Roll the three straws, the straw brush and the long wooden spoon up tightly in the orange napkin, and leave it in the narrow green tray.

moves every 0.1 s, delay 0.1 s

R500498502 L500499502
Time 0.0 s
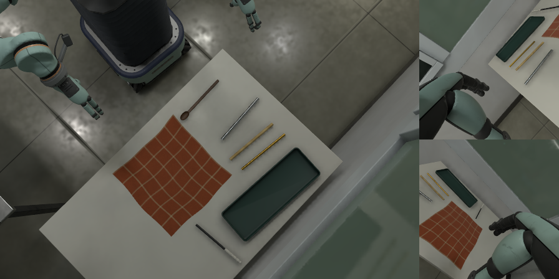C582 R420760309500600500565500424080t513490603i518589604m503590605e333735336 L524789380500600500434500575081t513510603i518411604m503410605e475805417

Lm500501500
Li498500500m500516499
L500498501i497500500m500537488
Li496500500m501547468
Li497500500m502536463
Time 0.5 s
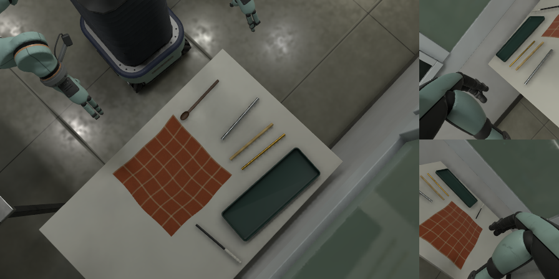C582 R420759309500600500565500424080t513490603i518589604m503590605e333735336 L524789380500600500434500575069t513510603i515411604m504447593e475805417

Lm501516473
Li499500500m501504488
Lm500502494
Lm500500496
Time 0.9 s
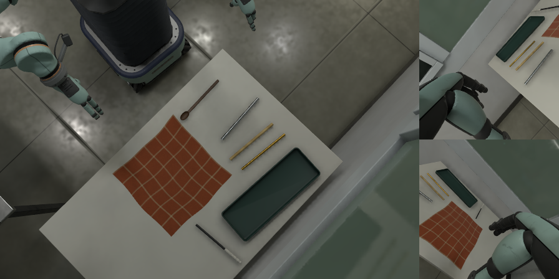C582 R420759309500600500565500424080t513490603i518589604m503590605e333735336 L524789380500600500434500575061t513511603i513411604m505463566e475805417

Lm500500497 B502498500
B506493501
B511486502
B517479503
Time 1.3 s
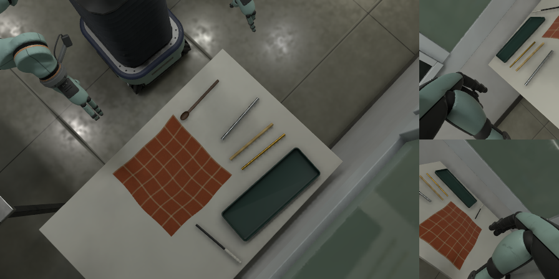C582 R420759308500600500566500425080t513490603i518589604m503590605e333735334 L524789379500600500434500575061t513511603i513411604m505463563e475805416

B522472504
B527466505
B532461506
B535456507
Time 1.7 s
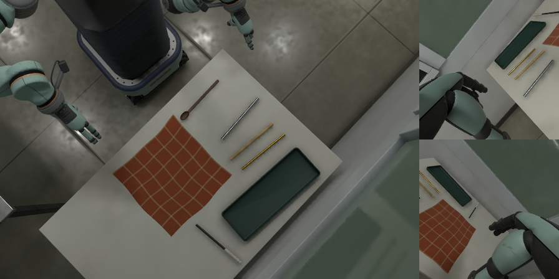C582 R419759287500600500567500426080t513490603i518589604m503590605e332735312 L522789360500600500433500574061t513511603i513411604m505463563e472805396

B538453507
B540450508
B542448508
B542448508
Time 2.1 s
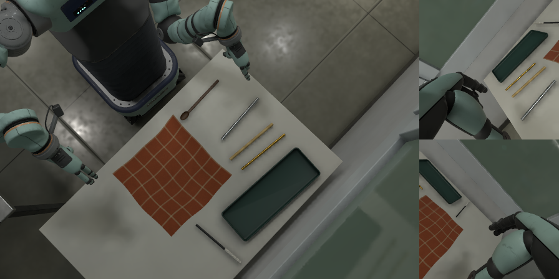C582 R418759263500600500568500427080t513490603i518589604m503590605e330735291 L519789339500600500431500573061t513511603i513411604m505463563e469805377

B542448508
B541449508
B540451507
R500498502 B537454507
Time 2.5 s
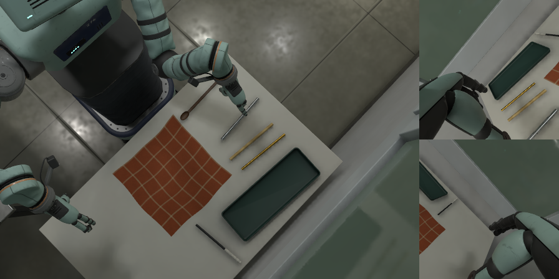C582 R417760231500600501570500429080t513490603i518589604m503590605e329735252 L517789309500600500429500571061t513511603i513411604m505463563e465805343

B534457506
B531462506
B526468505
B521474504
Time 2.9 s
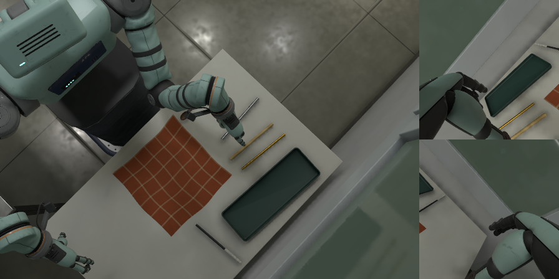C582 R417760211500600501571500430080t513490603i518589604m503590605e329735234 L516789291500600500428500570061t513511603i513411604m505463563e464805326

B516480503
B510487502
B504494501
hold
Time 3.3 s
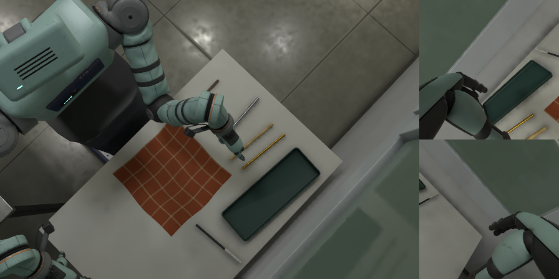C582 R418760202500600501572500431080t513490603i518589604m503590605e329735222 L515789282500600500428500569061t513511603i513411604m505463563e463805315

hold
hold
hold
hold
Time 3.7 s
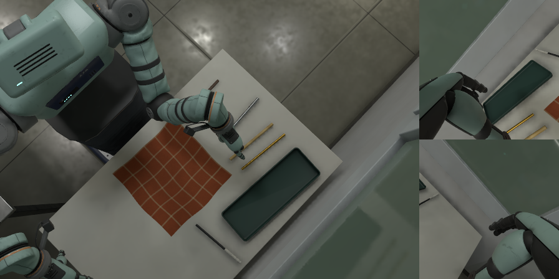C582 R418759203500600500572500431080t513490603i518589604m503590605e329735221 L515789283500600500428500569061t513511603i513411604m505463563e463805315

hold
hold
hold
hold
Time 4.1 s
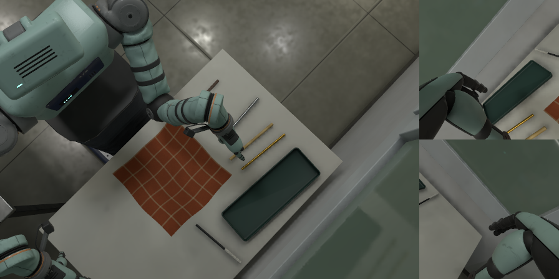C582 R418759202500600500572500431080t513490603i518589604m503590605e329735221 L515789282500600500428500569061t513511603i513411604m505463563e463805315

L504510503500501500500t500498501i500502501e512512515
L510522505500502500500t500493501i500507501e524524533
L515533509499502500500t500490499i500511496e536530552
L517541510499503500500t500488494i500512492e543529568
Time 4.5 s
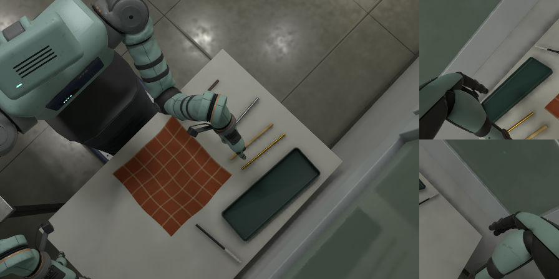C582 R418760202500600501572500431080t513490603i518589604m503590605e329735221 L518796283501600500429500570055t513508604i513416605m505463563e468810322

L518545511499504501500i500512487e541520573
L518546511499504501500i500510490e526513562
L518546511499504501500t497501492i501510494e510510547
L518546510499504500500i501509499e502509537
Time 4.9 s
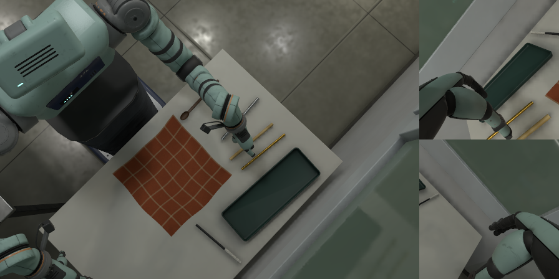C582 R418759202500600500572500431080t513490603i518589604m503590605e328735221 L526816288500600501433500574031t514492607i513432592m505463563e482820350

L518546510499503500500t498501488i500505500
L518546510t499494492i500503500
L517545509499501500500t501490495
L515542508t501490497
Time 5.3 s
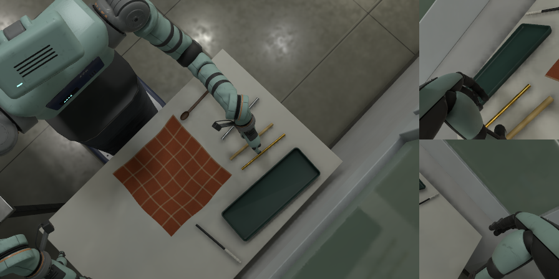C582 R418759202500600500572500431080t513490603i518589604m503590605e329735221 L535840292499600500436499577024t513488592i514439592m505463563e482824366

L512533507t500500499i500503499m500500499
L509523506t499502500i500501500
L504510503t500499500
Li500499500
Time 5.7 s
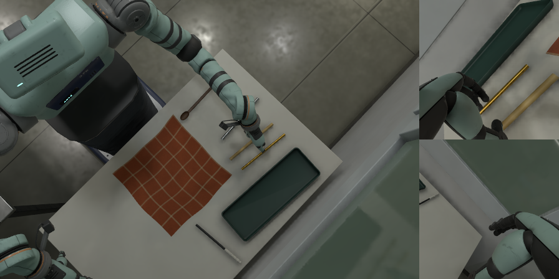C582 R418759202500600500572500431080t513490603i518589604m503590605e329735221 L539851294500600500436500577021t513486591i514441591m505463562e481824369

L500499501m500500501
Lt501498500
L499500501t500498500
L499510502
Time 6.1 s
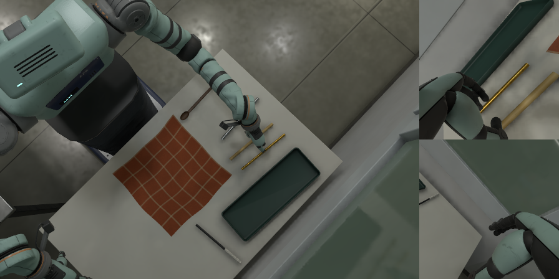C582 R418759202500600500572500431080t513490603i518589604m503590605e329735221 L539851294500600500436500577018t514483591i514440591m505463563e481824369

L498520504
L498520503
L499516502
L500512501
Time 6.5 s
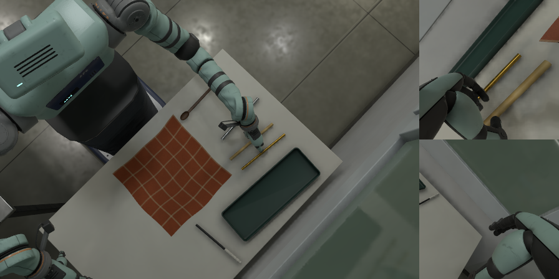C582 R418759202500600500572500431080t513490603i518589604m503590605e329735221 L538859295500600500436500577017t514481591i514440591m505463563e480825371

L500509501
L500504501
hold
hold
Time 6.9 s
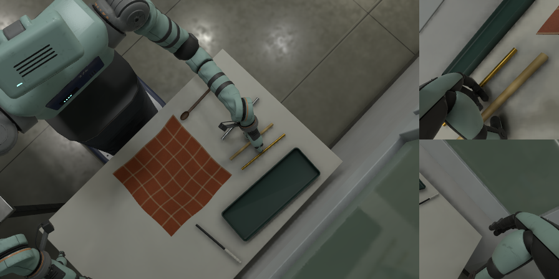C582 R418759202500600500572500431080t513490603i518589604m503590605e329735221 L538862295500600500436500577017t514481590i514440591m505463563e479826371

hold
L499501501t501496500i500504501
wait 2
Lt500497500i500504501
Li500504501
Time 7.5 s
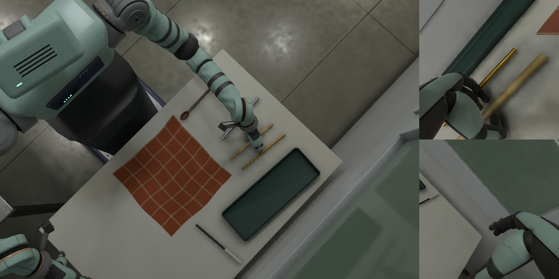C582 R418759202500600500572500431080t513490603i518589604m503590605e329735221 L538862295500600499436500577012t514478590i514443591m505463563e479826371

Lt500498500i500504501
L500501502501500500500t500498500i500504501
Lt500497500i500504500
Li500504501
